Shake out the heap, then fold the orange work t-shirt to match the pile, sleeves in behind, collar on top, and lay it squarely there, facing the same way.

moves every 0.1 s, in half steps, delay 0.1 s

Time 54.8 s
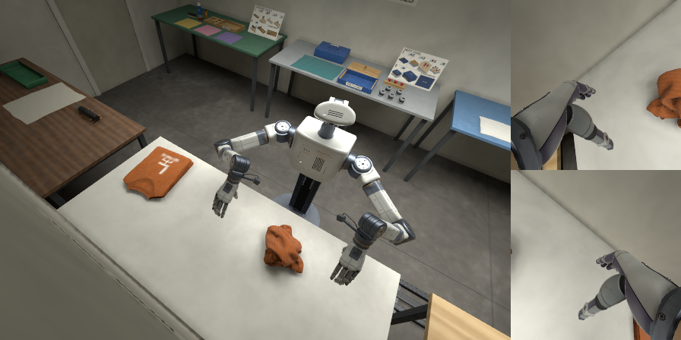C550 R484737389500600500446500416096t515488623i521606624m504606625r487607622l472604602e471732476 L597730323500600500554500584096t515512623i521394624m504394625r487393622l472396602e675731360

hold
E491500
E467499
E434497
E400496
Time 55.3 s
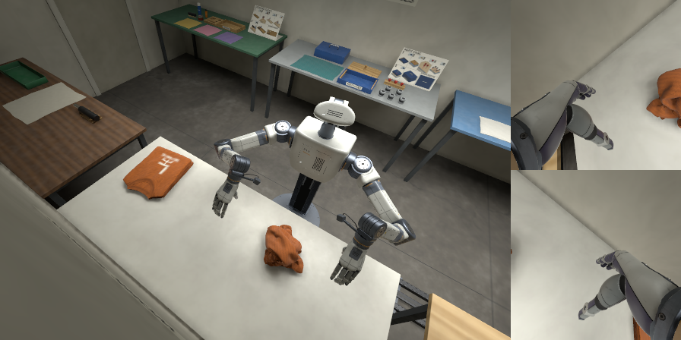C550 R484737389500600500446500416096t515488623i521606624m504606625r487607622l472604602e471732476 L597730323500600500554500584096t515512623i521394624m504394625r487393622l472396602e675731360

E375495
E363494
E366494
E383495
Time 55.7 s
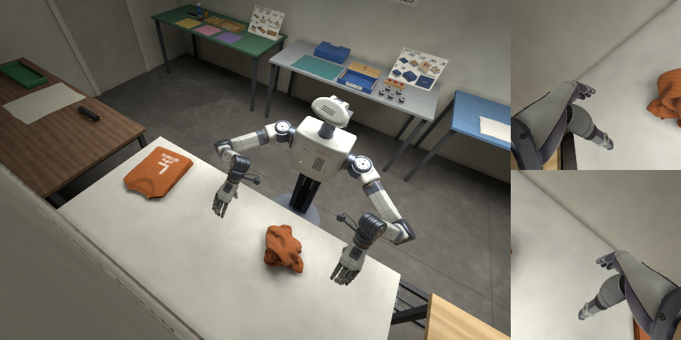C550 R484737389500600500446500416096t515488623i521606624m504606625r487607622l472604602e471732476 L597730323500600500554500584096t515512623i521394624m504394625r487393622l472396602e675731360

E413497
E449498
hold
hold
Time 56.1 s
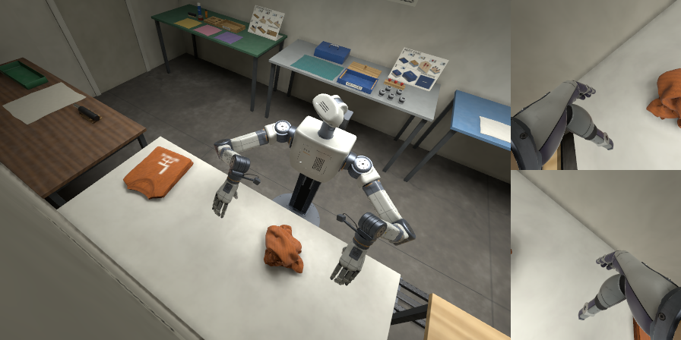C550 R484737389500600500446500416096t515488623i521606624m504606625r487607622l472604602e471732476 L597730323500600500554500584096t515512623i521394624m504394625r487393622l472396602e675731360

hold
hold
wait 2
L487500528500504500500t500492501i500507501m500508500r500508500l500506503
L474502555500510500500t500489501i500512501m500512500r500512500l500509505
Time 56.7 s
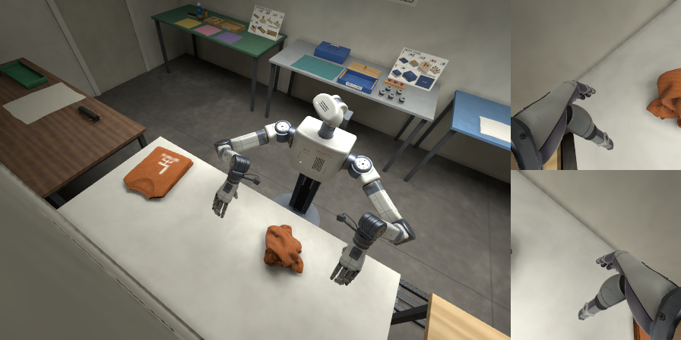C550 R484737389500600500446500416096t515488623i521606624m504606625r487607622l472604602e471732476 L597730323500600500554500584096t515512623i521394624m504394625r487393622l472396602e675731360

L461506581500514500500t500486501i500514501m500512500r500512500
L457508590500516500500t500488500i500511500m500512500r500512500l501506503
L451514597500518500500t500488500i500511500m500512500r500512500l501509503e481492493
L450520601502518500500t500495500i500502500m500502500r500506500e477490492
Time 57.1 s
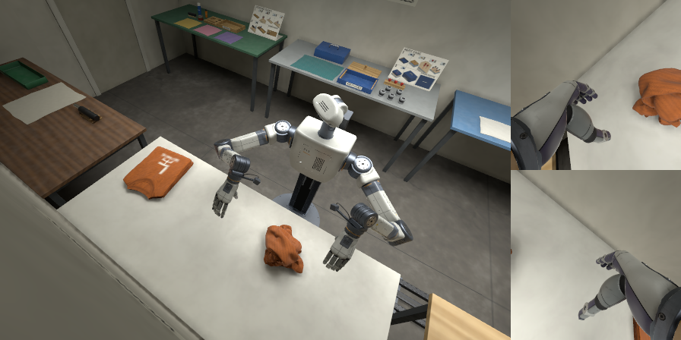C550 R484737389500600500446500416096t515488623i521606624m504606625r487607622l472604602e471732476 L591731336500600499561501579072t515497625i521410626m504408625r488408622l472405607e672733359

L447526604502520500500t501482499i500508500m500504500r500505500l500507501
L446532606502522500500t500496500i500502500m500502500l499501499e457504491
L446536600500522500500t501485498i500510499m500507499r500502500l499499499e461498490
L447542596500522500500t499506500i500499500m500502500l499497499e454504493
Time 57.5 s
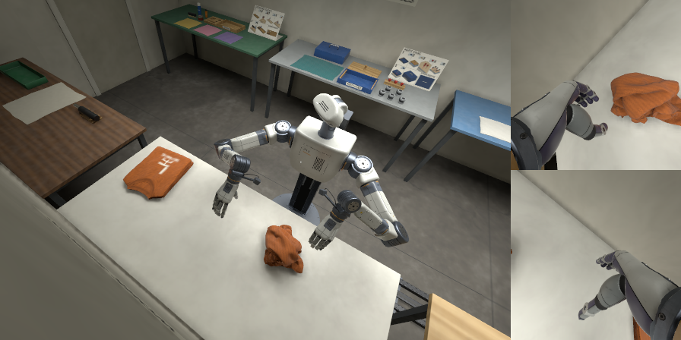C550 R484737389500600500446500416096t515488623i521606624m504606625r487607622l472604602e471732476 L580736356500600500571500571050t516482624i521419626m504415625r488417622l473418611e666733357

L448546590502524500500e450518495
L452548585502522500500i500496500
L454552575502520499500t500504500
L457554565500516500500
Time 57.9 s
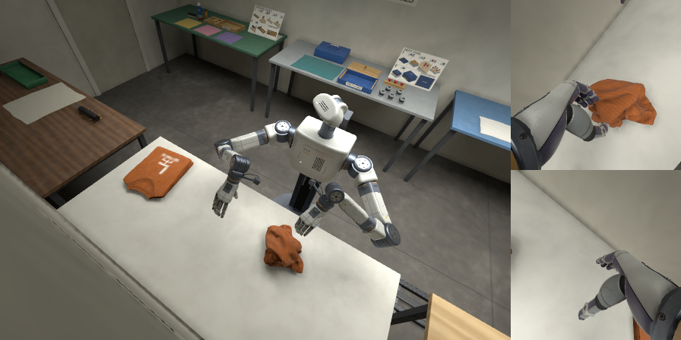C550 R484737389500600500446500416096t515488623i521606624m504606625r487607622l472604602e471732476 L570745373500600500581500559054t515487624i521418626m504418625r488417622l473419611e657735356

L463560557
L467568547
L474568537
L478560530
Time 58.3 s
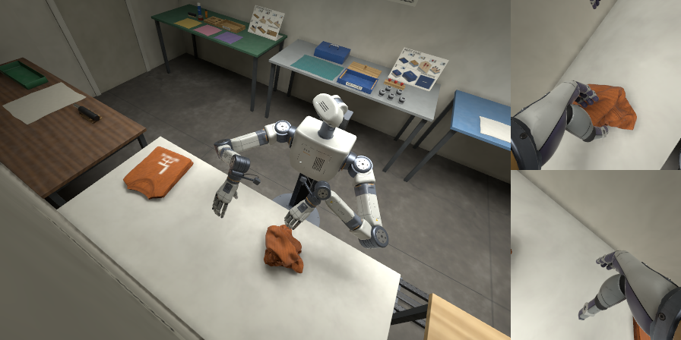C550 R484737389500600500446500416096t515488623i521606624m504606625r487607622l472604602e471732476 L562756385500600500585500553056t515488624i521418625m504418625r488417622l473419611e647742357

L487538519
hold
hold
hold
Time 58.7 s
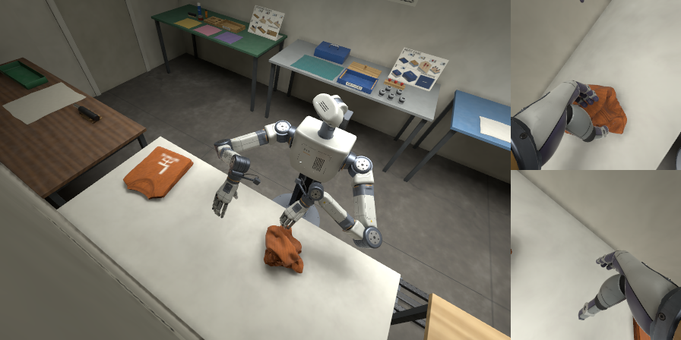C550 R484737389500600500446500416096t515488623i521606624m504606625r487607622l472604602e471732476 L559764389500600500585500553056t515489624i521418625m504418625r488417622l473419611e645747359

E502500
E518502
E547505
E582508
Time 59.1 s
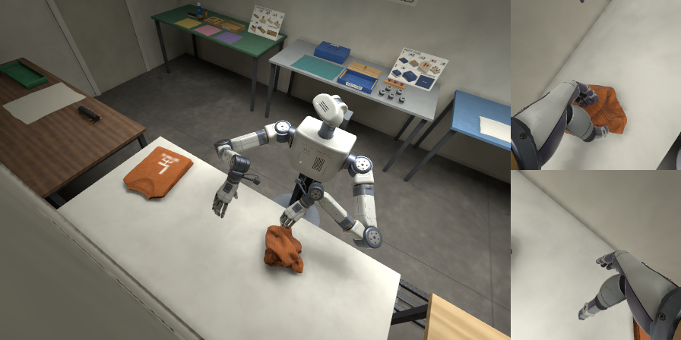C550 R484737389500600500446500416096t515488623i521606624m504606625r487607622l472604602e471732476 L559764389500600500585500553056t515489624i521418625m504418625r488417622l473419611e645747359

E608510
E620511
E613511
E589509
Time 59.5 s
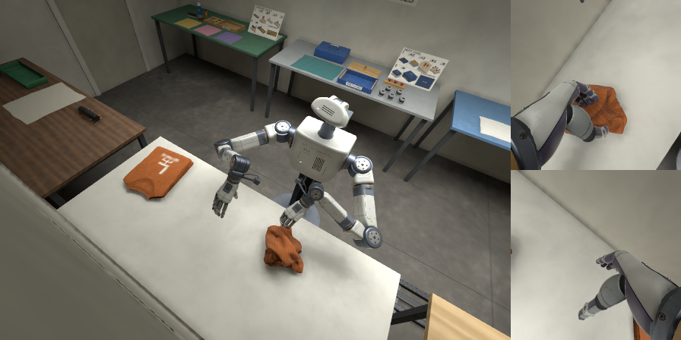C550 R484737389500600500446500416096t515488623i521606624m504606625r487607622l472604602e471732476 L559764389500600500585500553056t515489624i521418625m504418625r488417622l473419611e645747359

E554505
hold
hold
hold
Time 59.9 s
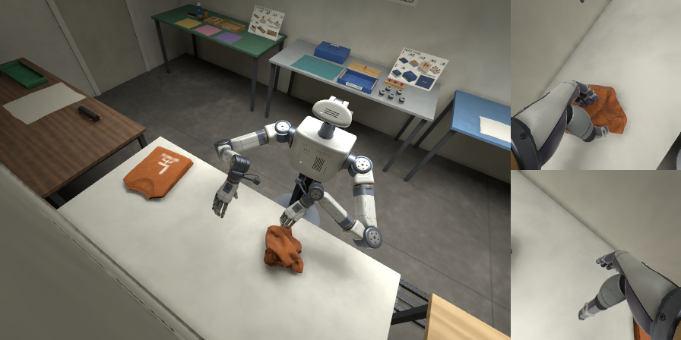C550 R484737389500600500446500416096t515488623i521606624m504606625r487607622l472604602e471732476 L559764389500600500585500553056t515489624i521418625m504418625r488417622l473419611e645747359

hold
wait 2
L500520500
L500542500
L500564500
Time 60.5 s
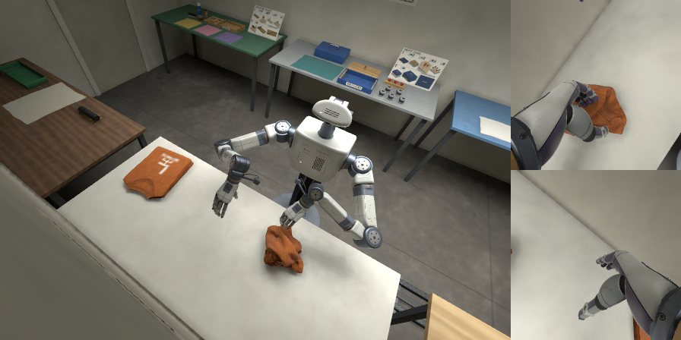C550 R484737389500600500446500416096t515488623i521606624m504606625r487607622l472604602e471732476 L559767389500600500585500553056t515489624i521418625m504418625r488417622l473419611e645748359

L499572498
L499578498
L498576501
L498568501
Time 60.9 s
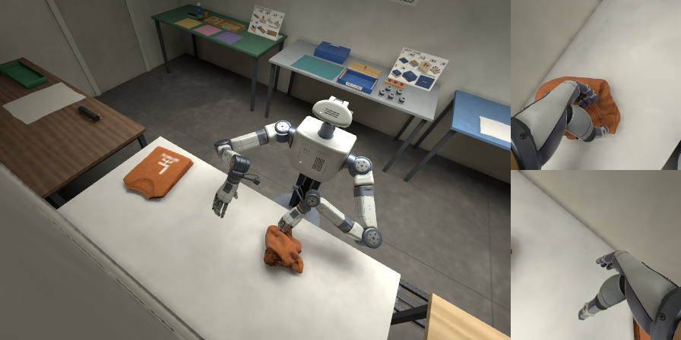C550 R484737389500600500446500416096t515488623i521606624m504606625r487607622l472604602e471732476 L559780388500600500585500553056t515489624i521418625m504418625r488417622l473419611e650754362

L498556501e517518510
L500534500
hold
L500504500502500499500l499496498
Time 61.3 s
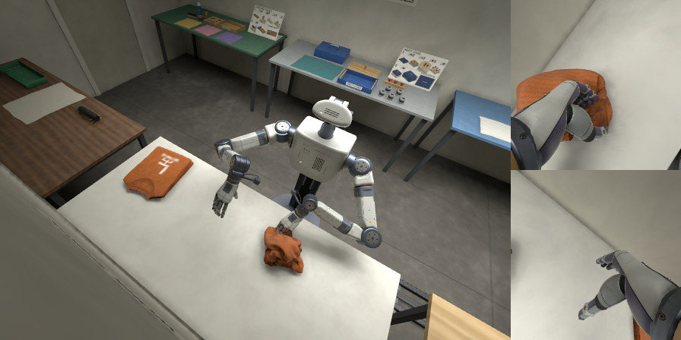C550 R484737389500600500446500416096t515488623i521606624m504606625r487607622l472604602e471732476 L558790389500600500585500553056t515489624i521418625m504418625r488417622l473419611e653758365

Ll499495498
Ll498495497
Ll498494497
Ll498495496
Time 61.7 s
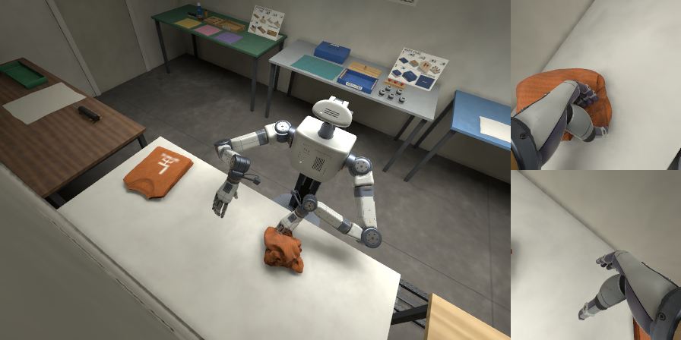C550 R484737389500600500446500416096t515488623i521606624m504606625r487607622l472604602e471732476 L558790389500600500585500553056t515489624i521418625m504418625r488417622l473416610e653758365

Lt500495500i500505500m500505500r500505500l500504499
Ll500509501
Lt500495500i500505500m500505500r500505500l500510501
Lt500496500i500505500m500505500r500505500l500508501
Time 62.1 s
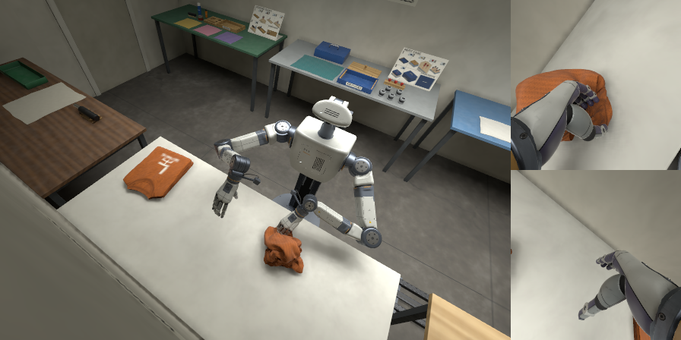C550 R484737389500600500446500416096t515488623i521606624m504606625r487607622l472604602e471732476 L558790389500600500585500553048t515485624i521422625m504422625r488422621l472420609e653758365

Lt500496500i500505500m500505500r500505500l500507500
Li500505500m500505500r500505500l500506500
Lt500496500i500505500m500505500r500505500l500506500
Lt500496500i500505500m500505500r500505500l500506500
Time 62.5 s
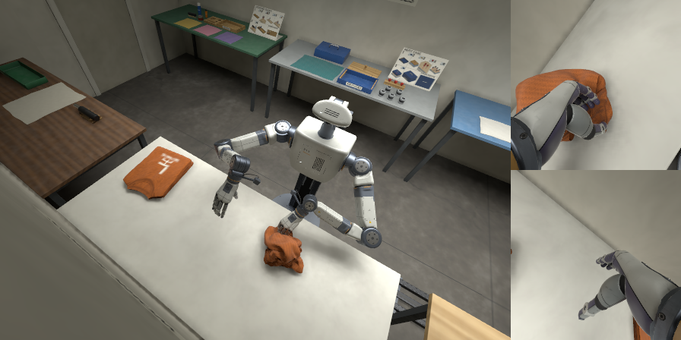C550 R484737389500600500446500416096t515488623i521606624m504606625r487607622l472604602e471732476 L558790389500600500585500553038t515481624i521428625m504428625r488428621l472429609e653758365

Lt500496500i500505500m500505500r500505500l500505500
Lt500496500i500505500m500505500r500505500l500505500
Lt500496500i500505500m500505500r500505500l500505500
Lt500495500i500505500m500505500r500505500l500505500
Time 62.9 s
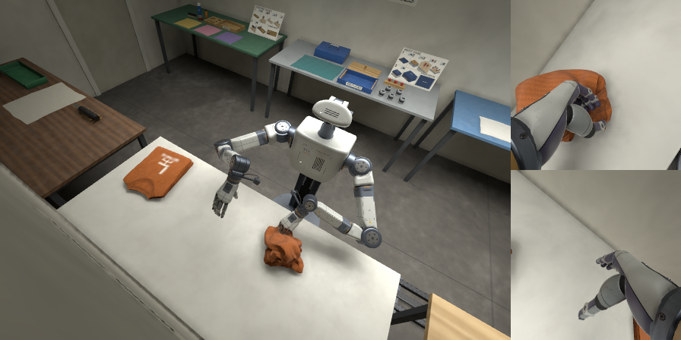C550 R484737389500600500446500416096t515488623i521606624m504606625r487607622l472604602e471732476 L558790389500600500585500553026t515476624i521435625m504434625r488434621l472435609e653758365

Lt500495500i500505500m500505500r500505500l500505500
Lt500495500i500505500m500505500r500505500l500505500
Lt500495500i500505500m500505500r500505500l500505500
Lt500495500i500506500m500505500r500505500l500505500
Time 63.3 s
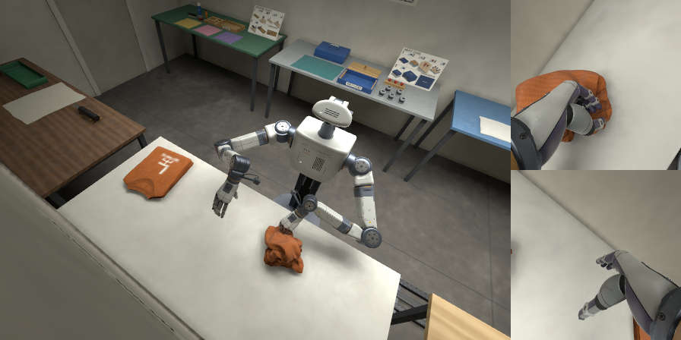C550 R484737389500600500446500416096t515488623i521606624m504606625r487607622l472604602e471732476 L558790389500600500585500553014t515470624i521441626m504441625r488439622l472442609e653758365

Lt500495500i500506500m500505500r500505500l500505500
Lt500495500i500506500m500505500r500505500l500505500
Lt500495500i500506499m500505500r500506500l500505500
Lt500495500i500507499m500506500r500506500
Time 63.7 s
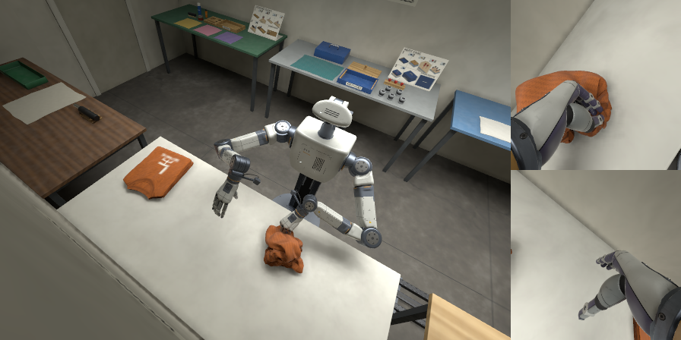C550 R484737389500600500446500416096t515488623i521606624m504606625r487607622l472604602e471732476 L558790389500600500585500553002t515464625i521448626m504447626r488445622l472448609e653758365

Lt500494500m500506500r500506499
Lt500493500r500505499
Lt500492499
Lt500492499
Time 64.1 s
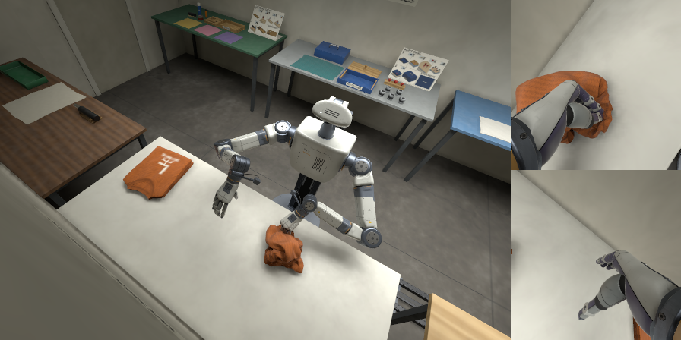C550 R484737389500600500446500416096t515488623i521606624m504606625r487607622l472604602e471732476 L558790389500600500585500553000t515461626i521452625m504453626r488452621l472451609e653758365

Lt501488496i499506498m500503498
Lt503474489i498513494m501507496
Lt506462479i497520490m501510494
Lt507461477i496522488m501511493
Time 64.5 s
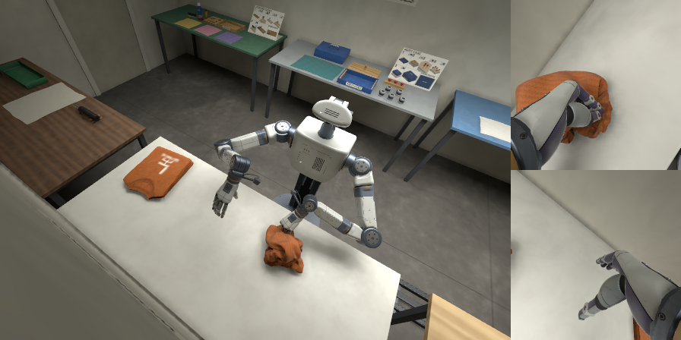C550 R484737389500600500446500416096t515488623i521606624m504606625r487607622l472604602e471732476 L558790389500600500585500553000t514456625i522452625m505453626r488452621l472451609e653758365

Lt506464478
hold
Lt507467480
hold
Li496521489
L502498499
L502486499
L499472498
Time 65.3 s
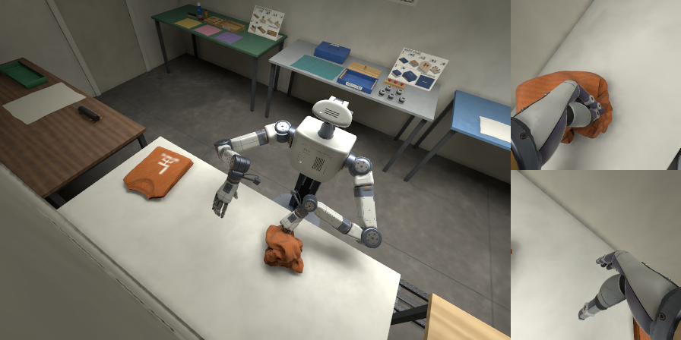C550 R484737389500600500446500416096t515488623i521606624m504606625r487607622l472604602e471732476 L558790389500600500585499553000t513453623i522452625m503453625r488453621l472451609e653758365

L499460498
L499452498
L498446497
L499442498
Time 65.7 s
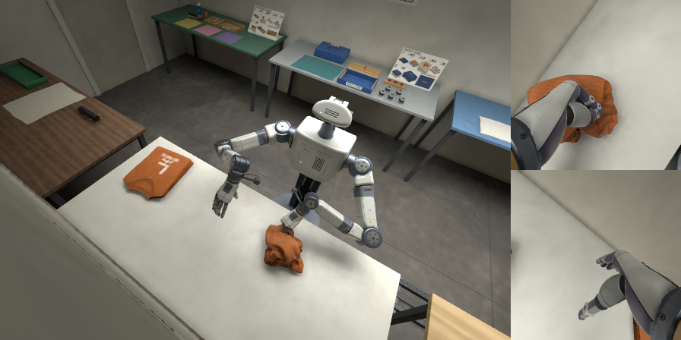C550 R484737389500600500446500416096t515488623i521606624m504606625r487607622l472604602e471732476 L558783388500600500585500553000t513453623i522452625m503453625r488453621l472451609e651756363

L499442498
L499446498
L499454498t502504502i499498501m501497500r500496500l500496500
L499462498
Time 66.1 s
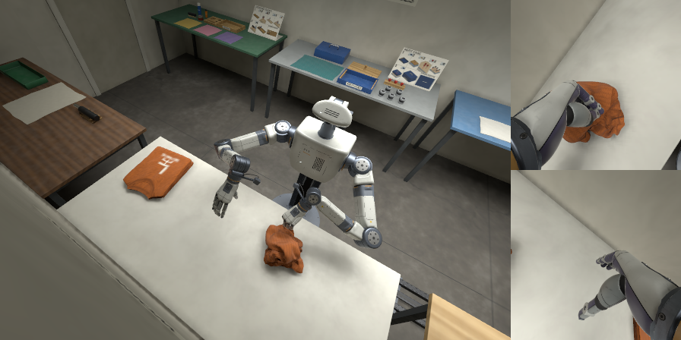C550 R484737389500600500446500416096t515488623i521606624m504606625r487607622l472604602e471732476 L558772388500600500585500553000t513453623i522452625m503453625r488453621l472451609e647751361

L499478498t501504500i500498500m500497500
Lt500499499i500502499
Lt501496498i500504499m499500500
Lt501498499i500503499
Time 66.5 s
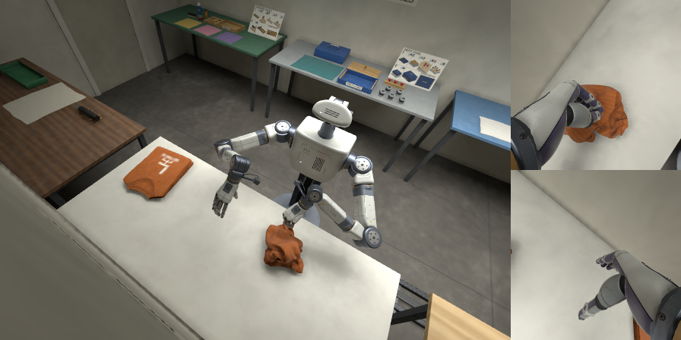C550 R484737389500600500446500416096t515488623i521606624m504606625r487607622l472604602e471732476 L558767388500600500585500553000t514456624i522448626m504450625r488449621l472447609e645749360

Li500502499
Lt500501500i500501500m500499500
Li500499500
hold
hold
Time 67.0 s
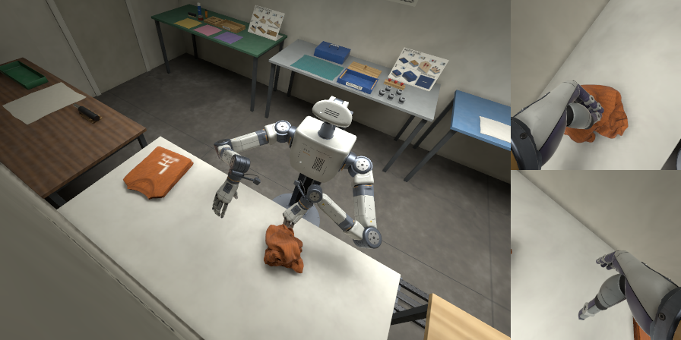C550 R484737389500600500446500416096t515488623i521606624m504606625r487607622l472604602e471732476 L558767388500600500585500553000t513458624i522451625m503449625r488449621l472447609e645749360

Lt501498499m501501500
hold
hold
Lt501497499m500501499
Lm500502499
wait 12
Li501497501
hold
hold
L502508503498496501500t500499499i501497501m500500499
L505518504498490501500t500507501i502491502m500492501r499492501l499492501
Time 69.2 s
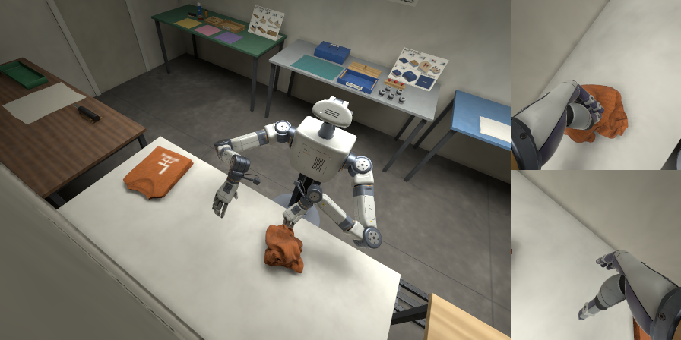C550 R484737389500600500446500416096t515488623i521606624m504606625r487607622l472604602e471732476 L558767388500600500585500553000t513458623i523450626m504450625r488449621l472447609e645749360

L507528507501486502500t500520501i501479502m499481501r499482501l499485501
L507532507500482500500t500525501i501476500m500477501r500478500l499481500e499514506
L507536507500480500500i500481498m500485499l501483499
L506538506500480500500t501509499i498490498m501491499r501491499l501490499
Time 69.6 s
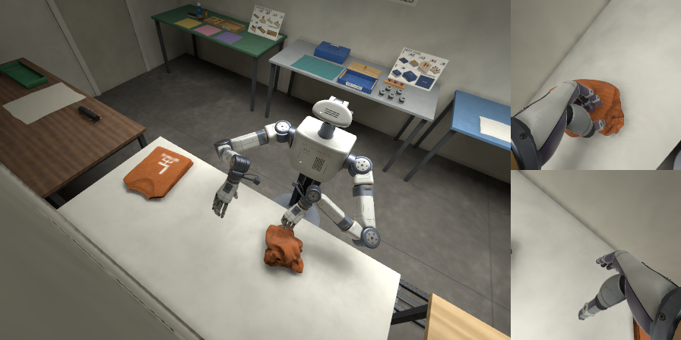C550 R484737389500600500446500416096t515488623i521606624m504606625r487607622l472604602e471732476 L559772389500600500579500562035t513479625i524429627m503429626r487429622l471429610e646752361

L505542504500478500500l501494499
L504542502500478500500t501501500i498500500r500498500
L501542502l500499500
L501540502500494500500
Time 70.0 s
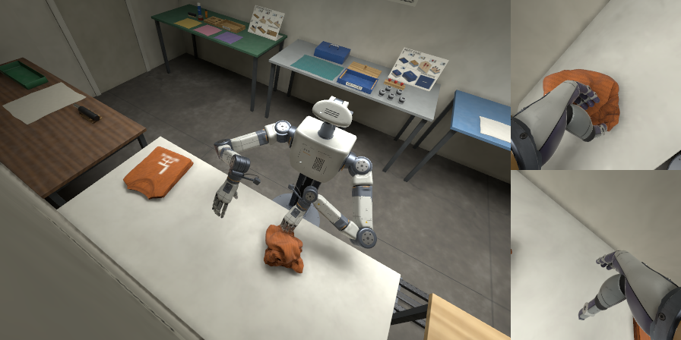C550 R484737389500600500446500416096t515488623i521606624m504606625r487607622l472604602e471732476 L560780389499600500569500572046t514484624i522423626m504423625r488423621l472421609e645756363

L500538500t501499500i499501499
L500536500
L500532500
L500526500
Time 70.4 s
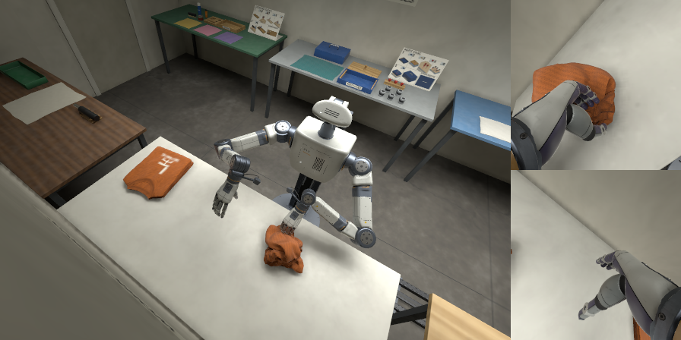C550 R484737389500600500446500416096t515488623i521606624m504606625r487607622l472604602e471732476 L560788390500600500568500573045t515483624i521424625m504423625r487423621l472421609e646760365

L501518502
hold
hold
hold
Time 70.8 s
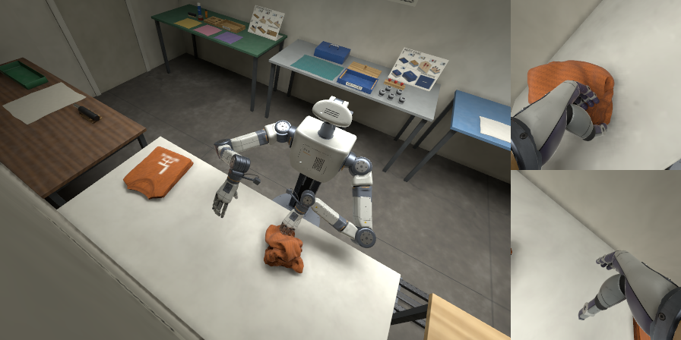C550 R484737389500600500446500416096t515488623i521606624m504606625r487607622l472604602e471732476 L560790390499600499568501573044t515483624i521424625m504423625r487423621l472421609e648761366

hold
L502508499
L502514499
L502518499
L502520499502498496500m500500501
hold
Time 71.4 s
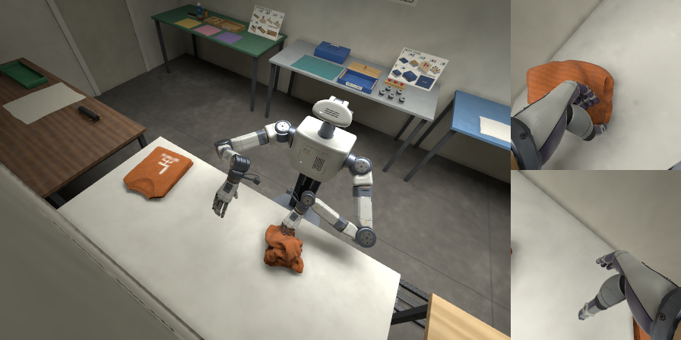C550 R484737389500600500446500416096t515488623i521606624m504606625r487607622l472604602e471732476 L560791389499600499568502573044t515483624i521424625m504424624r487424621l472421609e648762367

Li501499501r500499501
hold
Li501498501
L503518501m499499502
hold
Lt500495500i500506499m500504501r500505500l500505500
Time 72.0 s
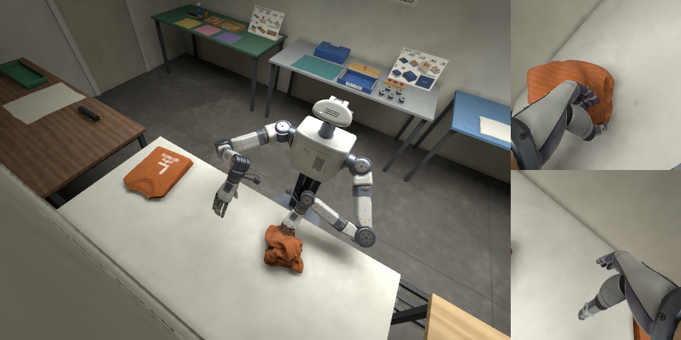C550 R484737389500600500446500416096t515488623i521606624m504606625r487607622l472604602e471732476 L560791389499600498568502574044t515483624i521425626m504424624r488424621l472421609e648762367

L503516501i500506500
Li500506500r500505500l500505500
L503514501t500497500i500505500m500498501r500505500l500505500
Lt500497500i500506500r500505500l500505500
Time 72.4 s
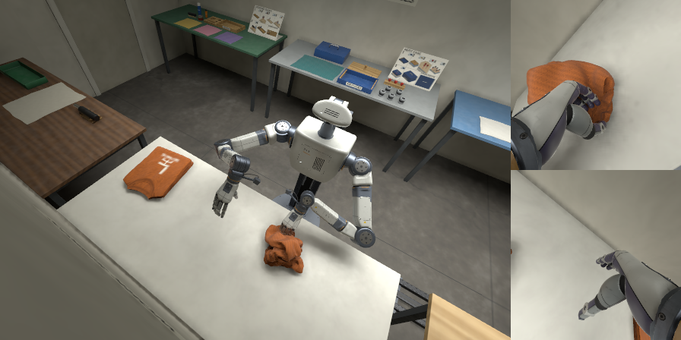C550 R484737389500600500446500416096t515488623i521606624m504606625r487607622l472604602e471732476 L560791389499600498568502574035t515479624i521431626m504427624r488429621l473427609e647762367

Lt500497500i500506500r500505500l500505500
L504512502t500496501i500506500r500505500l500505500
Li500506500r500505500l500505500
Lt500496500i500506500r500505500l500505500
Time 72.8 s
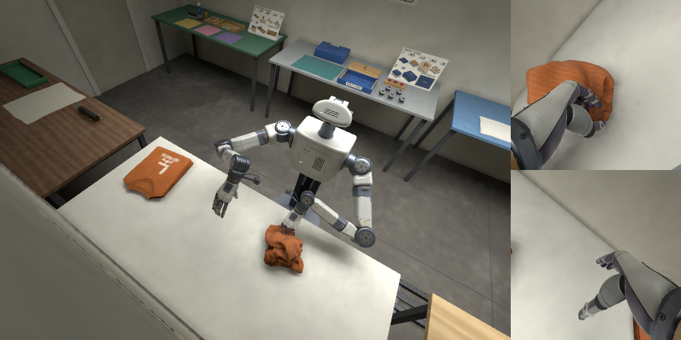C550 R484737389500600500446500416096t515488623i521606624m504606625r487607622l472604602e471732476 L560791389499600498568502574028t515475625i521438626m504426624r488435621l473433609e647762367

Lt500494500i500506500r500505500l500505500
Lt500494500i500507500r500505500l500505500
Lt500495500i500507500m500498502r500505500l500505500
Lt500494500i500508499r500505500l500505500
